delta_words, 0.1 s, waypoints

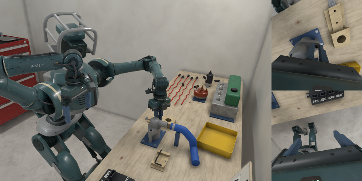R -208 420 669, 0 100 0, -41 0 -91, 110. L 138 608 918, 1 100 0, 87 -1 49, 15. Base. Camera 1480, 1 43 90, 100 -3 0

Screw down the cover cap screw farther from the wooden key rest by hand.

R right 0 L right 2 up 8 away 3 ccw 50 B501500500
